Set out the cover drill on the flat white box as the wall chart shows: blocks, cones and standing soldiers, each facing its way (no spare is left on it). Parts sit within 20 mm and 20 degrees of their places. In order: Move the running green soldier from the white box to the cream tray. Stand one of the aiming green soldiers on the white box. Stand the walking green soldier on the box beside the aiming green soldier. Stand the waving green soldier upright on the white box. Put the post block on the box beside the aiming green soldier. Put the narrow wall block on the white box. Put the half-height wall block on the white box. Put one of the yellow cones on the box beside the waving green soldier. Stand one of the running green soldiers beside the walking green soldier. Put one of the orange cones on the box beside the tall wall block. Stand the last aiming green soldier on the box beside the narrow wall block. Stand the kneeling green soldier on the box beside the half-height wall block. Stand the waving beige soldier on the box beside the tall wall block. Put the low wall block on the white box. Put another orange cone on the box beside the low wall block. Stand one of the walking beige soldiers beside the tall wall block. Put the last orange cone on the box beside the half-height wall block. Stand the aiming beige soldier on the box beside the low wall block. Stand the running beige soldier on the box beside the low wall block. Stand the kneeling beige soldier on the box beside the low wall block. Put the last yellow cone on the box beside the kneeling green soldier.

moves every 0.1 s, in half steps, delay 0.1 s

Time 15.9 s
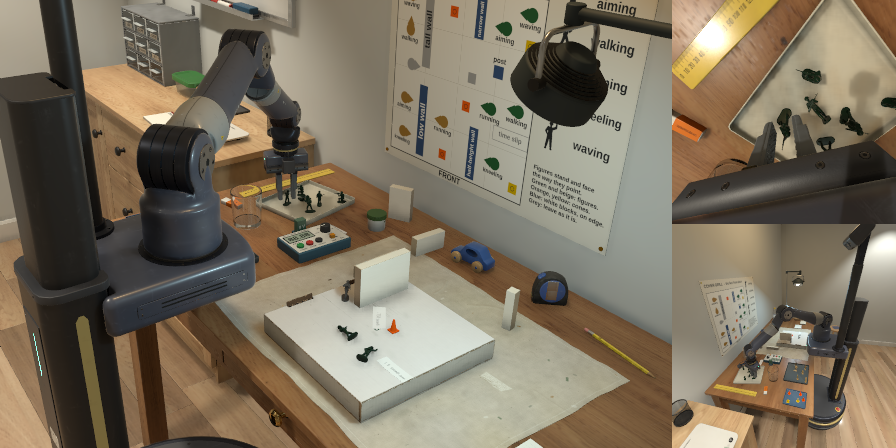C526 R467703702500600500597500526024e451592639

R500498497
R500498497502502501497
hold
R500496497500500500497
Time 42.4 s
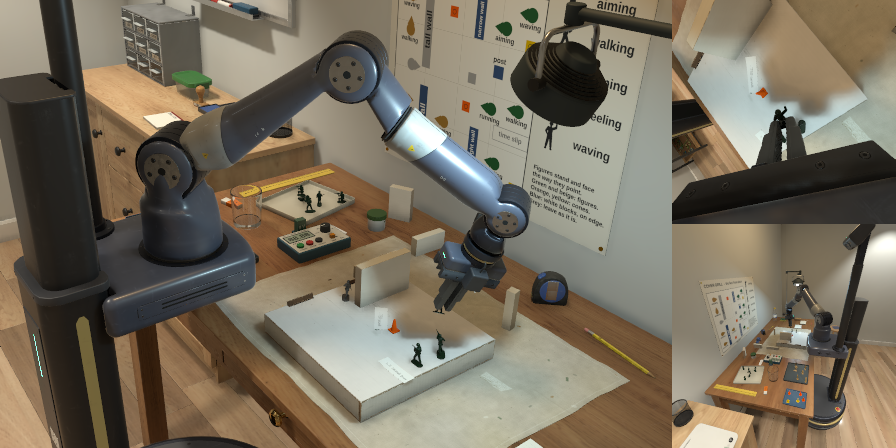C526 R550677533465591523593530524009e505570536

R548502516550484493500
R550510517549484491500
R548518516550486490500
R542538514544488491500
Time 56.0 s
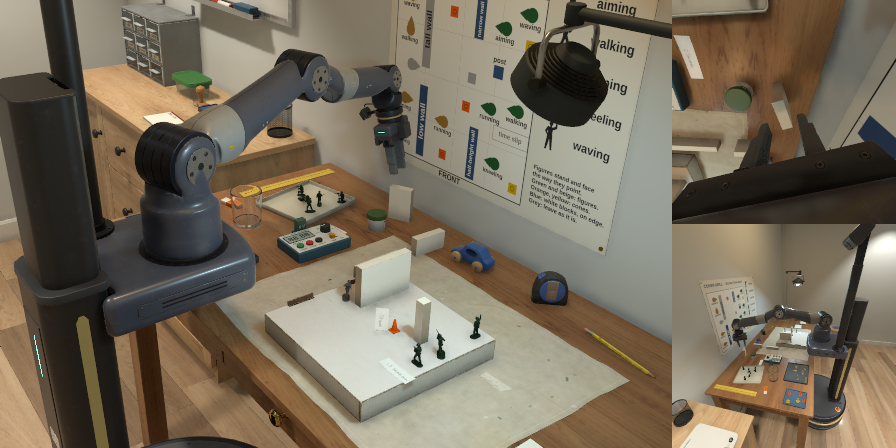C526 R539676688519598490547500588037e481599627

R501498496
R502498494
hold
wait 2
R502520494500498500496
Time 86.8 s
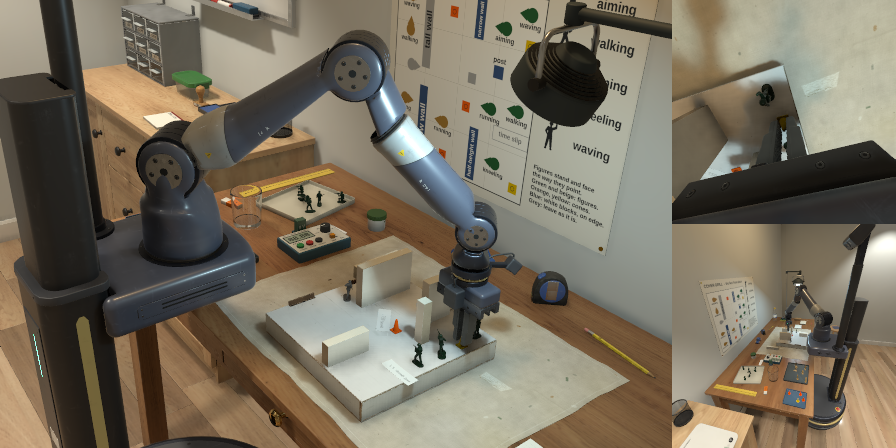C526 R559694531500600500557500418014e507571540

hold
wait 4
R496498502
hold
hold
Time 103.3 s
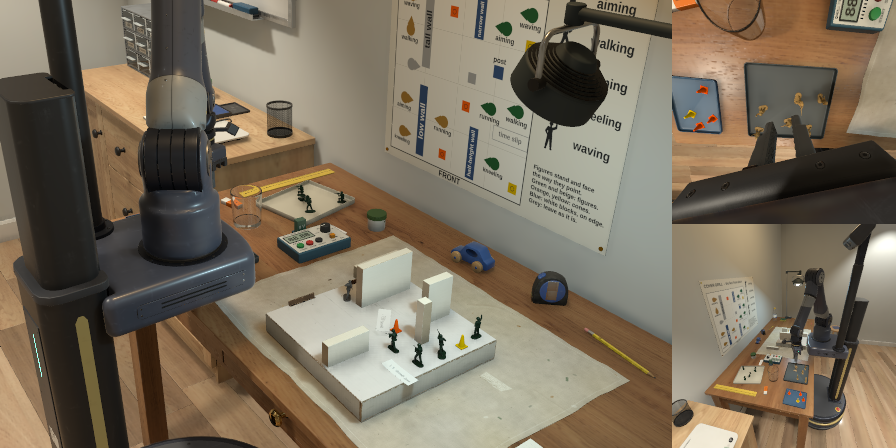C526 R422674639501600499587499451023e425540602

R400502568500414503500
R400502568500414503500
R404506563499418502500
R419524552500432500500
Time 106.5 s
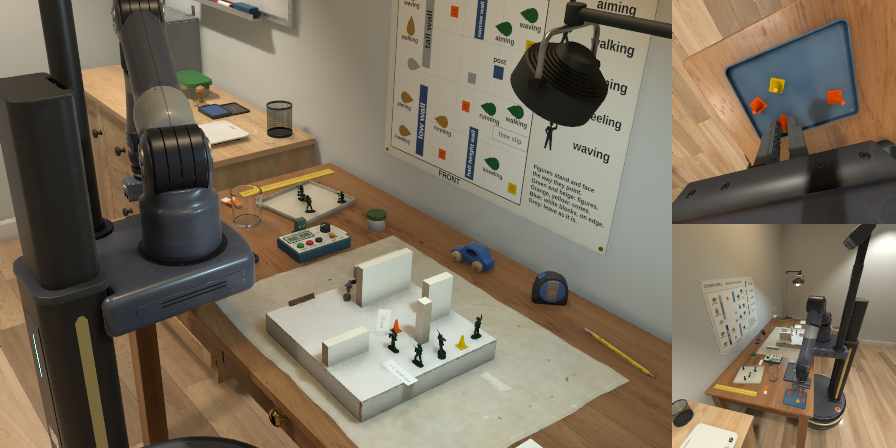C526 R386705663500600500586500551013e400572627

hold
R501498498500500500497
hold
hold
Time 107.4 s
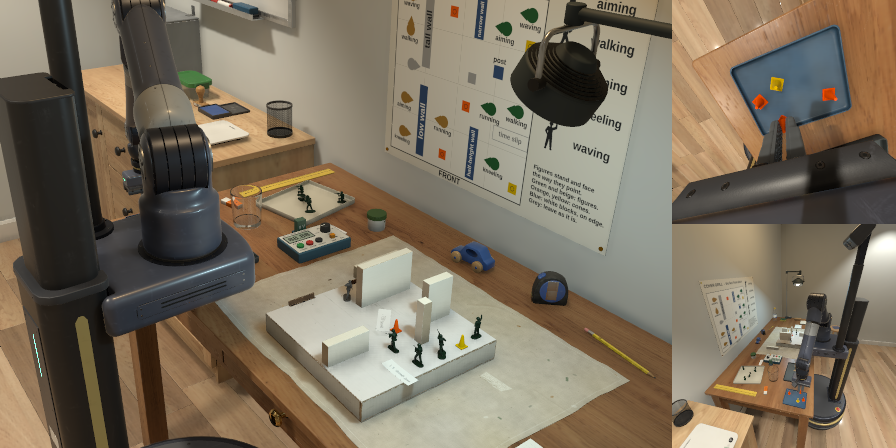C526 R386701663500600500586500551008e401569626

R501438498
R501456498
R501478498
hold
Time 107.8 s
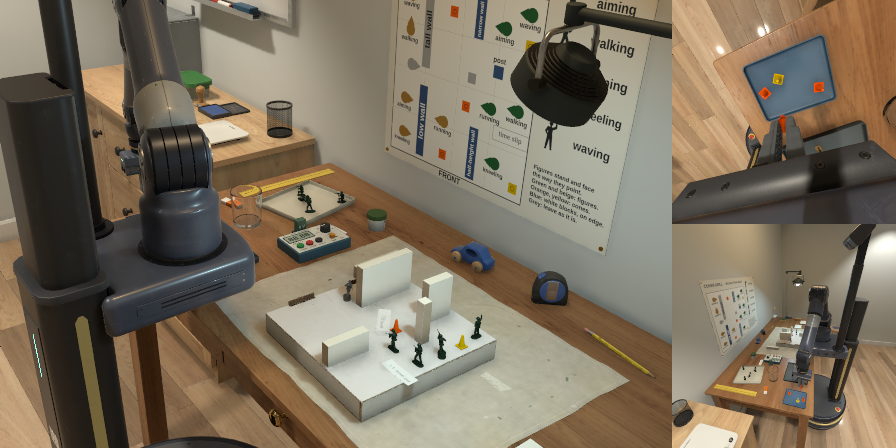C526 R386688663500600500586500551008e403560620

hold
R500476500
R501450498
R506428495500502500500
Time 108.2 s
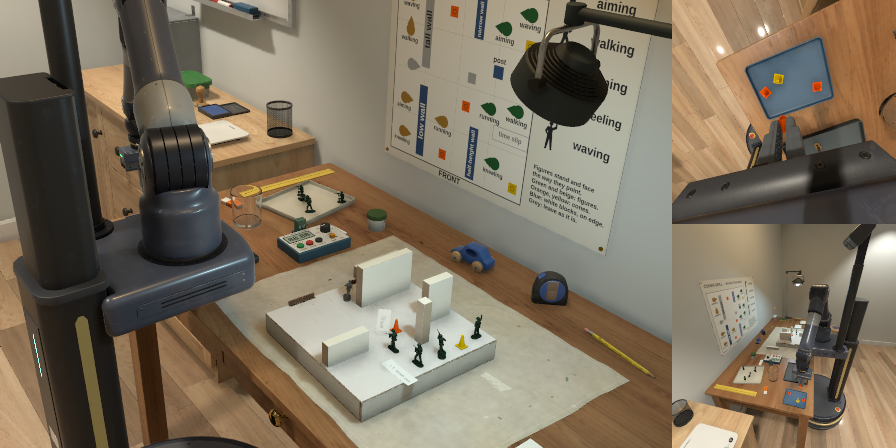C526 R386684663500600500586500551008e404558618

R516418489500506500500
R545430473500518500500
R576454452500532500500
R598478438500542500500
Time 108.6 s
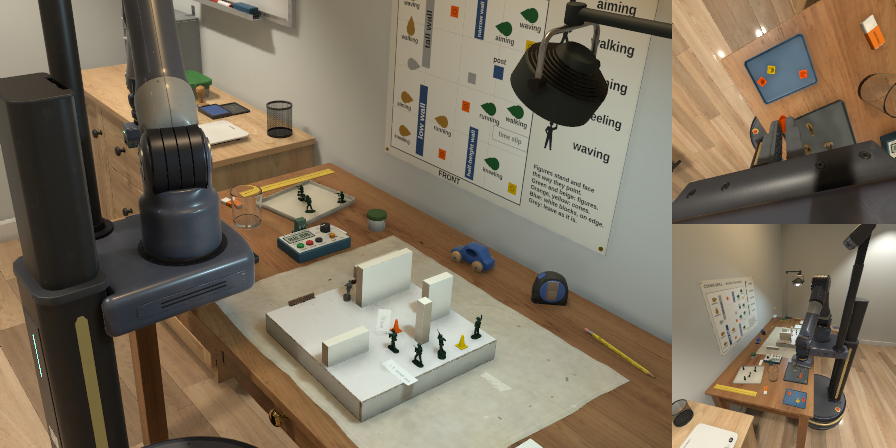C526 R393669659500600500591500543008e409547609

R604492433500544500500
R608498431500544500500
R607498433498544499500
R608500431498546499500
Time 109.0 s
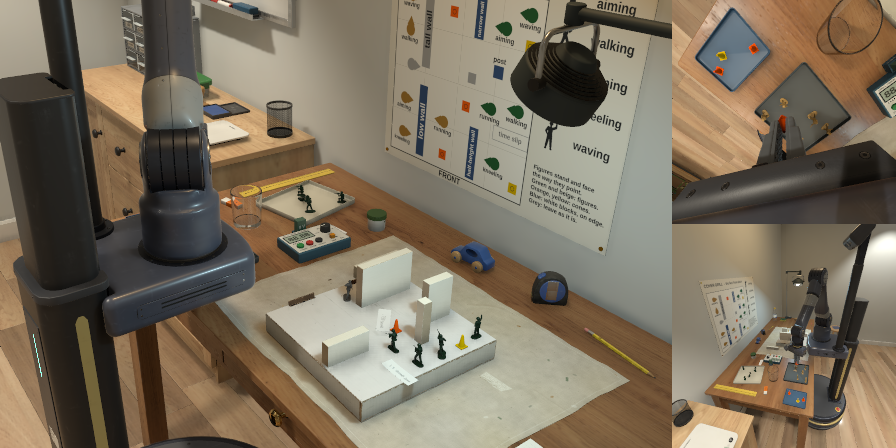C526 R412668647499600500599501515008e421539600

R608500431500546497500
R608498431501546498500
R607498433500546500500
R607500433498544499500
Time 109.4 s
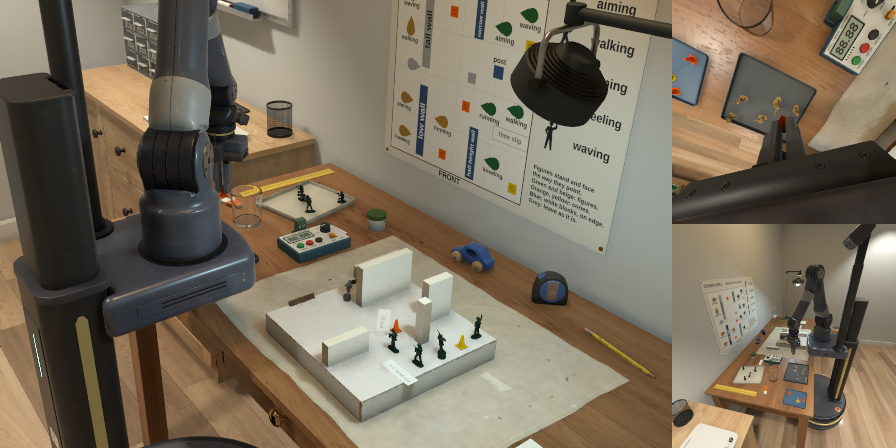C526 R439668630499600500597501476008e433535592

R610500432500544497500
R610500432500546497500
R610500432498546499500
R610500432498544499500
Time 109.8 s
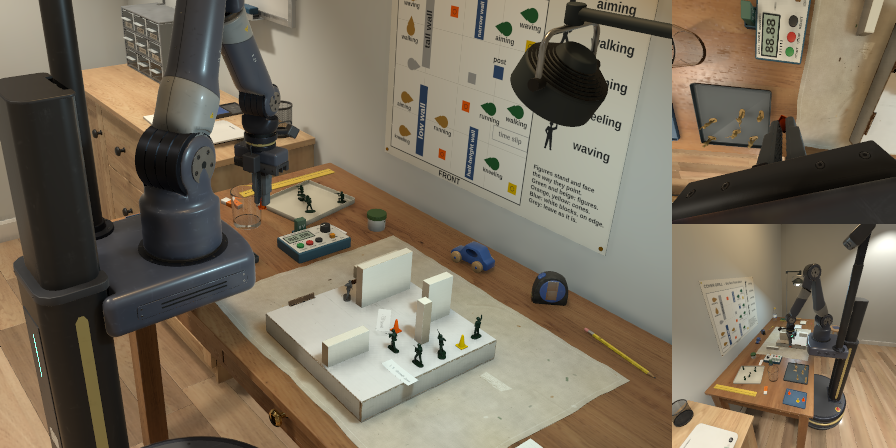C526 R463668616499600500583501445008e445533585

R610500432500544497500
R610500432500546497500
R609500434498546499500
R609500434498546499500
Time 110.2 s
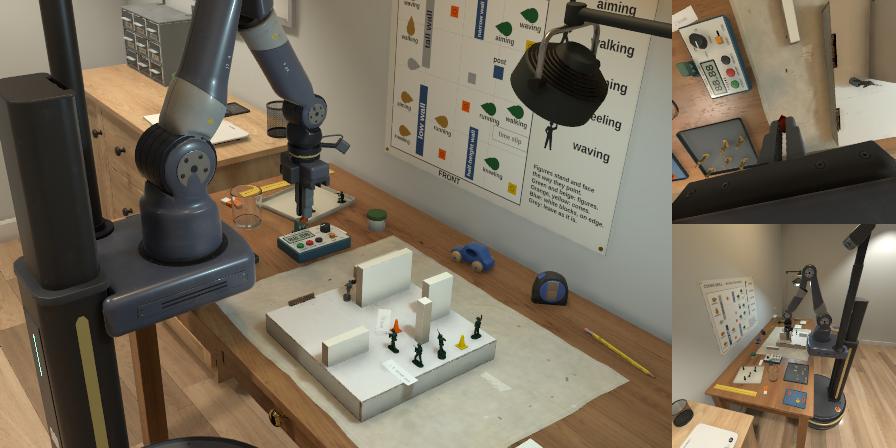C526 R486668601499600501559501420008e456533578

R610500432498546499500
R610500432498544499500
R610500432497544498500
R613500432497546498500
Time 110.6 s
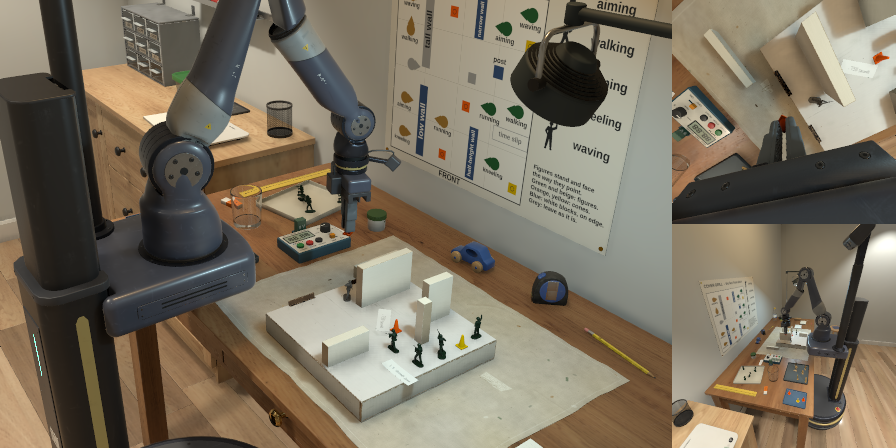C526 R510668587499600501529501404008e468536571

R612502433498546499500
R608508435498544499500
R598516441498540499500
R571540458500528497500
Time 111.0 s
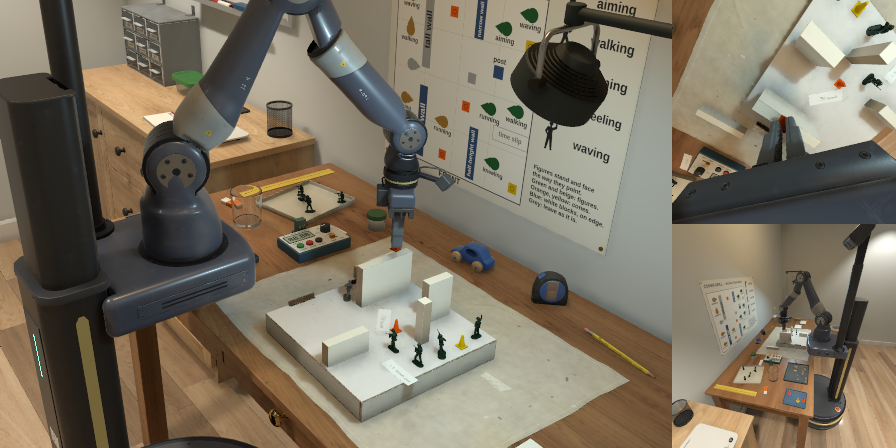C526 R530668574499600500499500400008e481543564

R542564474500516497500
R518574489498508499500
R505572496
R499566502
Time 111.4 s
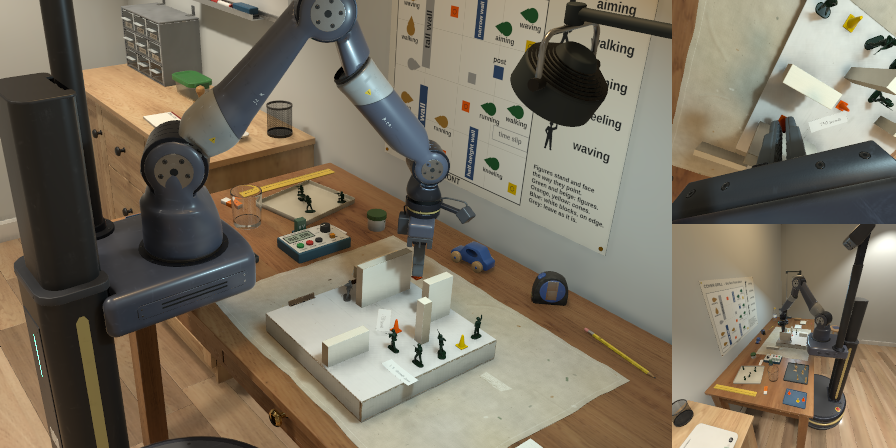C526 R541680567499600500484500401008e493553561

R499558502
R497542500
R498524499
R498510499
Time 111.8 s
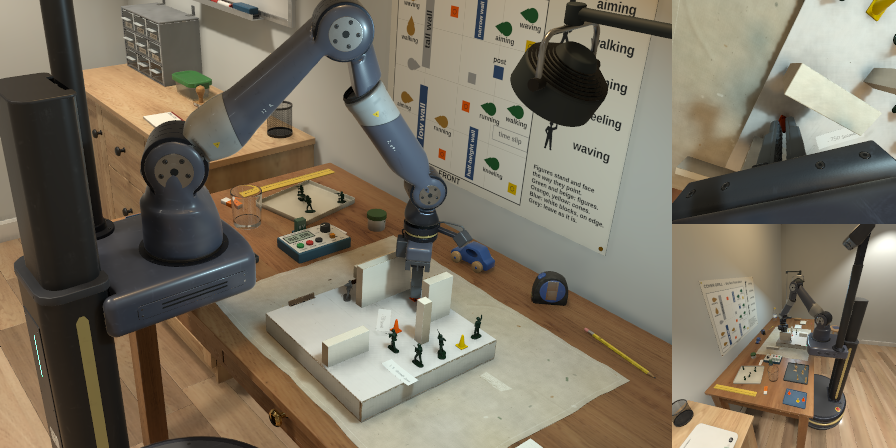C526 R541693568500600499484499401008e501561563

R498502499501500498508
hold
hold
hold
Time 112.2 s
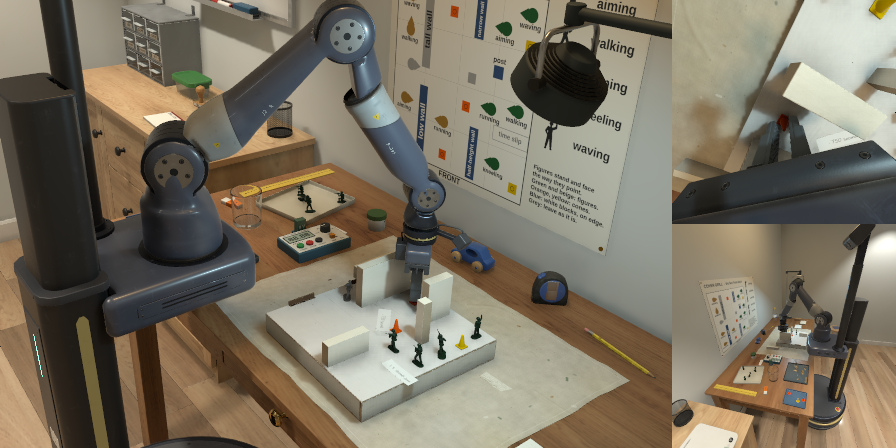C526 R541694567500600500484500401016e501562562

hold
hold
hold
hold
R497500500
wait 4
R498494499
R498474499
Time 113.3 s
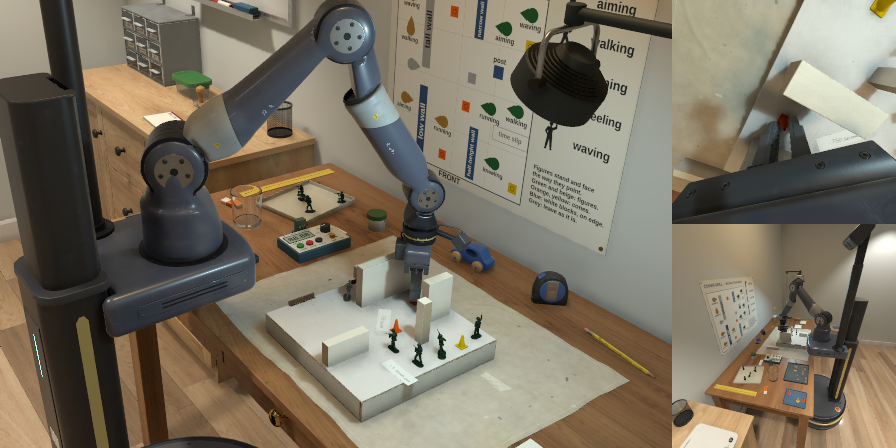C526 R541694568500600500484500401016e501562563

R500452500
R500430500
R498416503
R490418517500496500500
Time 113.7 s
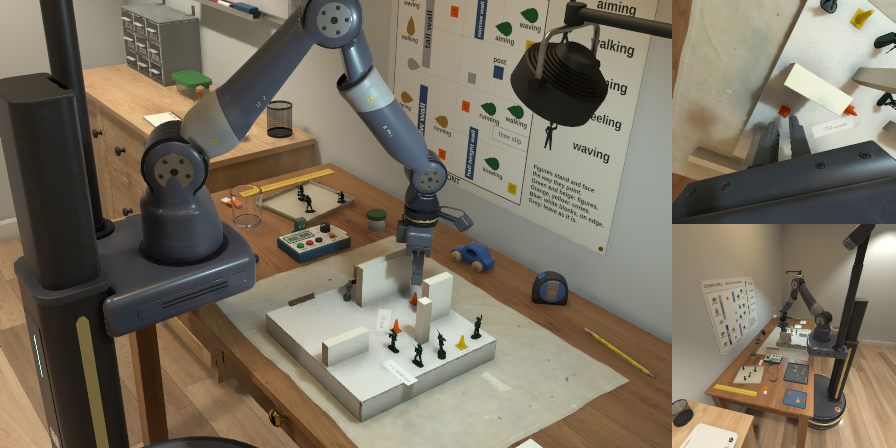C526 R541685568500600500484500401016e496555562

R480428540499490502503
R464456573499482502500
R451486600500476500500
R445500614500472500500
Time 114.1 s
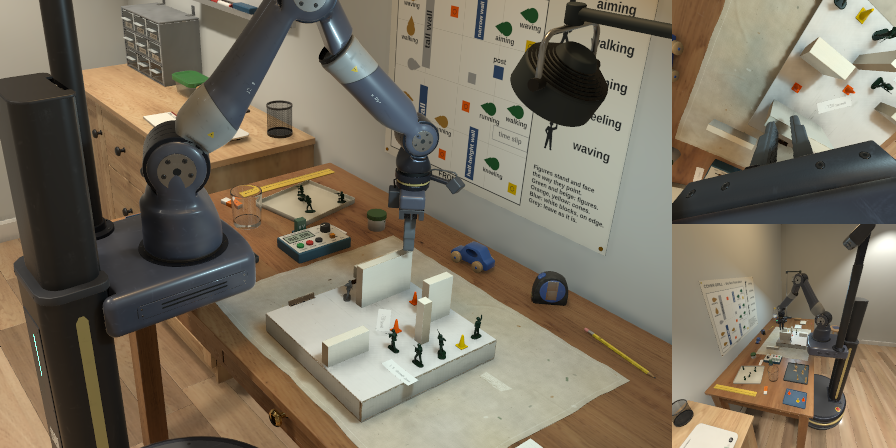C526 R535670580500600500494500400019e485546566

R445500614502472501500
R445500614502472501500
R445500614502472501503
R445500614502472501500
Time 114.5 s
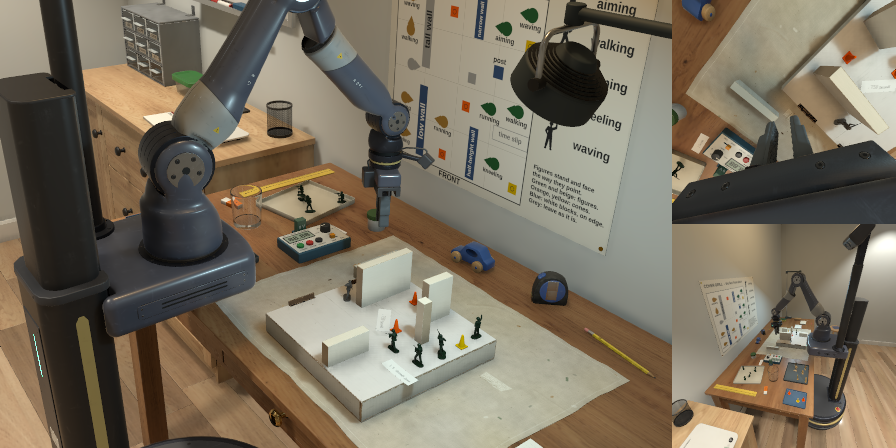C526 R523670605500600499515499401021e479545579

R445500614500472500500
R447500615500472500500
R446500617502472501503
R444500615502472501500
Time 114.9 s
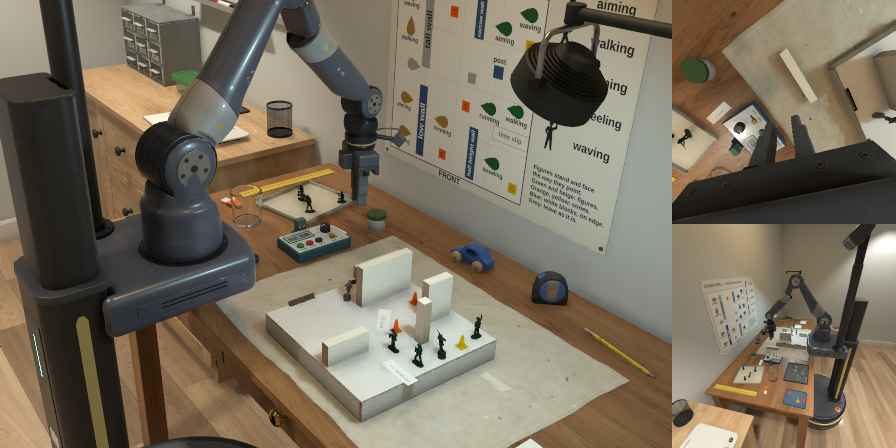C526 R511670630500600499536499407025e473547592

R445500614503472500500
R447500615503472500500
R447500615502472501500
R445500614502472501500
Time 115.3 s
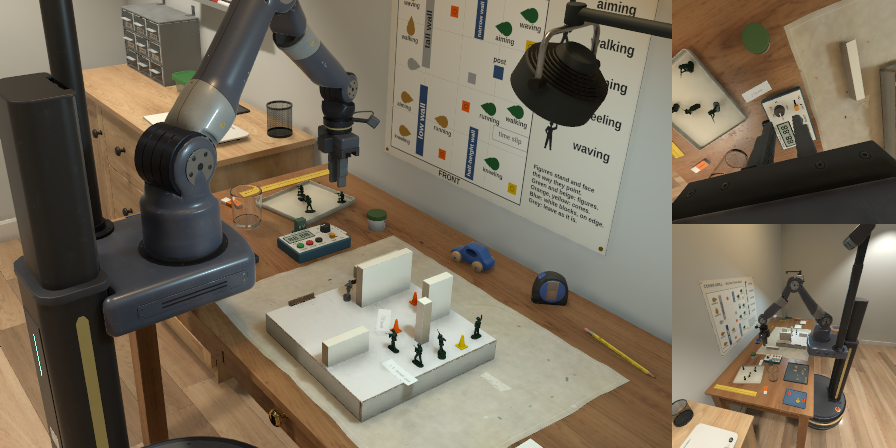C526 R499670656500600499555499416025e466551605

R445500614502472501504
R447498612502474501500
R450502607500474500500
R460522585501478498500
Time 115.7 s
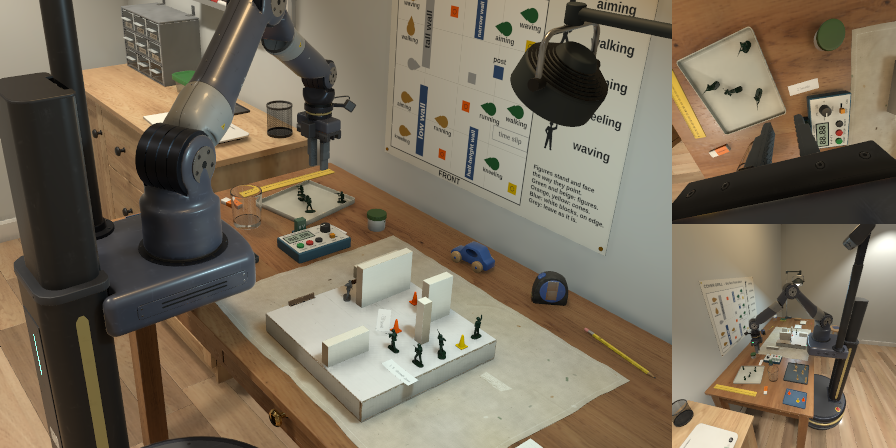C526 R489670678500600499569500428029e460560618

R473542553503486500500
R487554525
R498558506502498501500
R501550498
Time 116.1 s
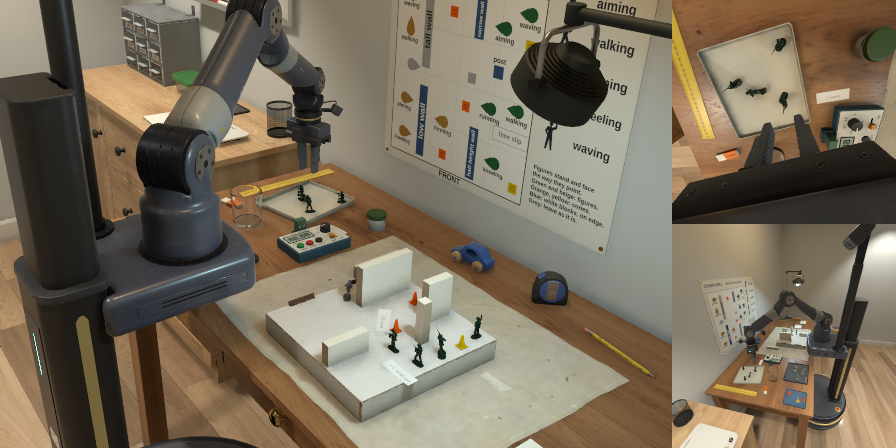C526 R482680692500600500577500436029e458571627

R500538497
R500518497
R500504497
hold
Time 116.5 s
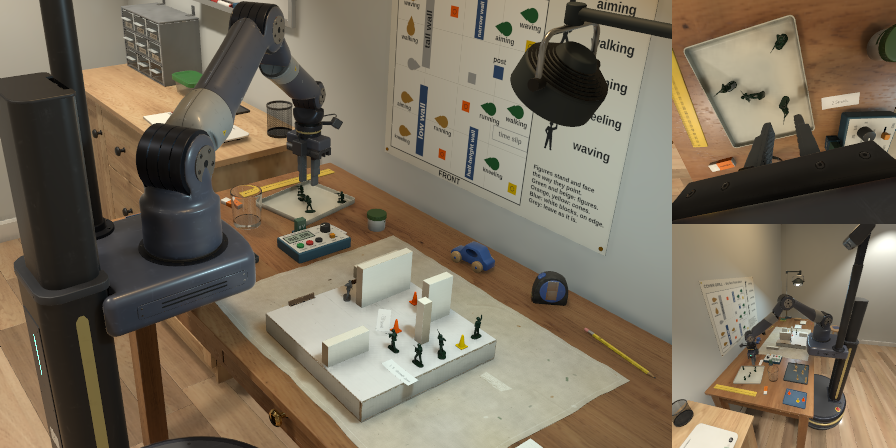C526 R482687692500600500577500436029e459576630

hold
hold
hold
R501498496
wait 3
R500520497500496500497
R500544497500494500500
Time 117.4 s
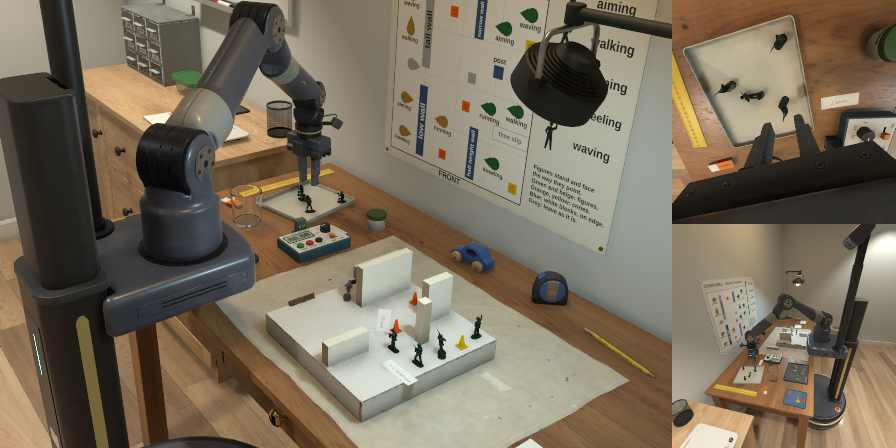C526 R482687691500600500577500436029e459576630

R500558497500494500497
R500558497
R500548497
R500530497
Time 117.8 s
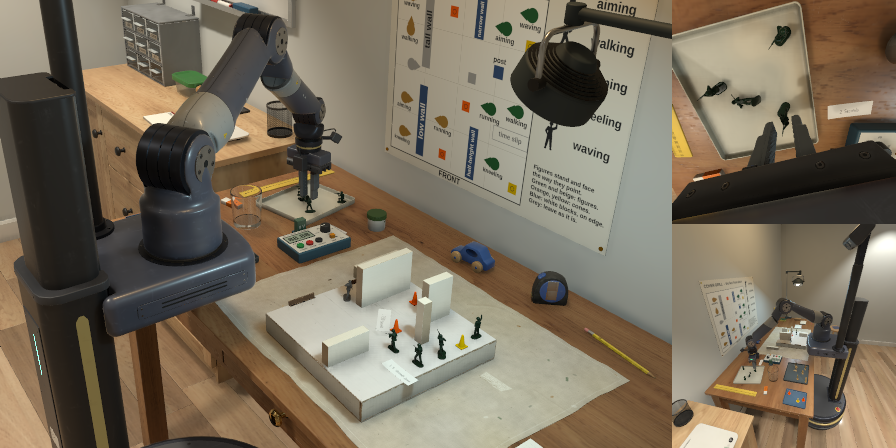C526 R482699691500600500579500439024e460584633

R501512498
hold
R498498499
R498498499500498500497
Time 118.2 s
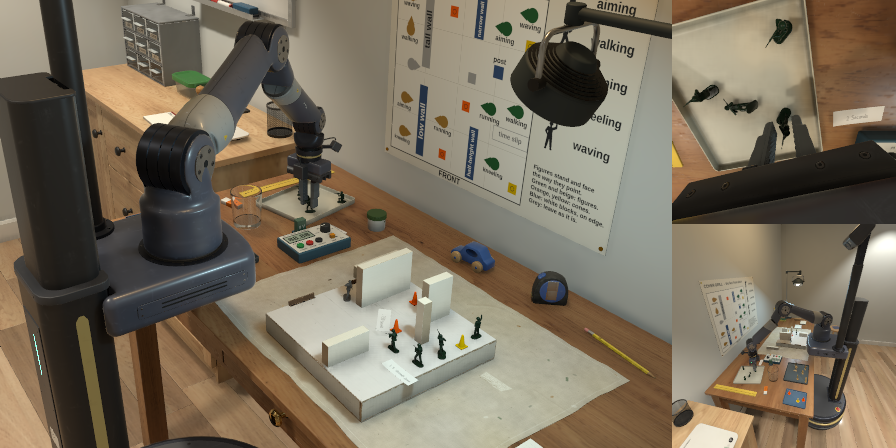C526 R482703691500600500579500439024e461587634

hold
R500498497500500500497
hold
R500498497500500500497
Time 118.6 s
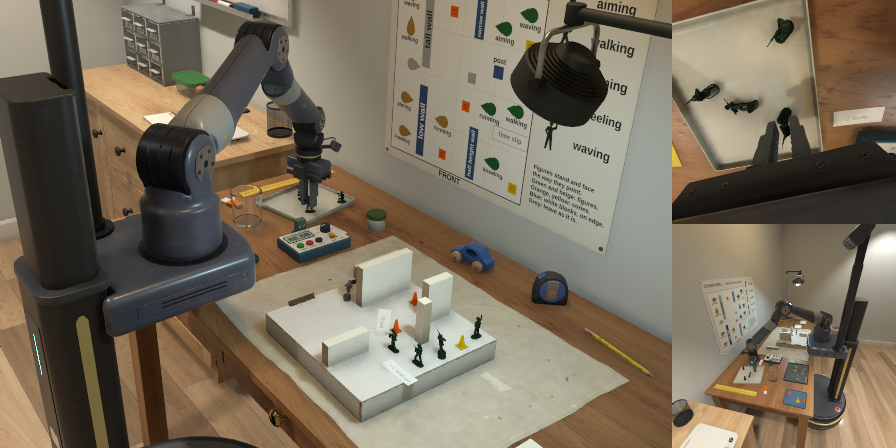C526 R482703691500600500580500440018e460587634

hold
R501498498500500500497
hold
R500498497
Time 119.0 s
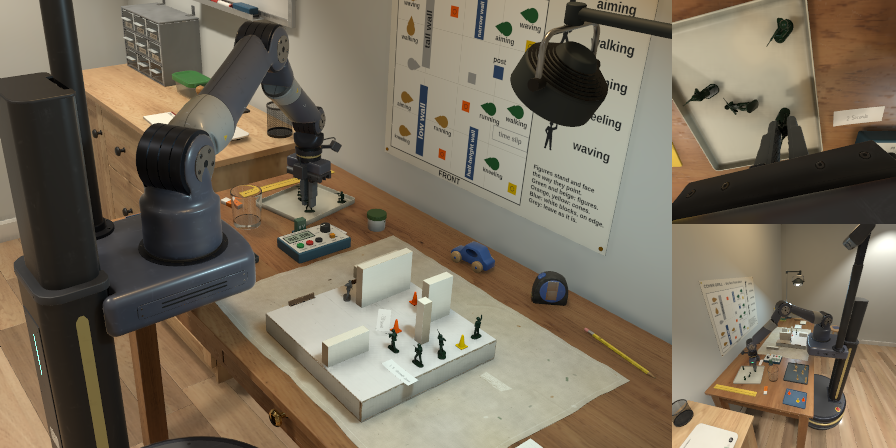C526 R482703691500600499580500440012e460587634

hold
R500494497
R498480499
R498460499
R501440498
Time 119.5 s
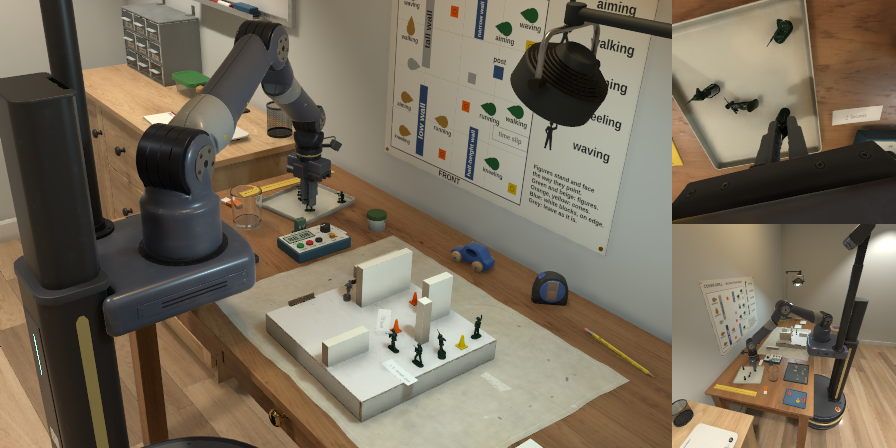C526 R482701691500600499580500440012e460586634

R501428498
R500436497
R500454497
R500478497
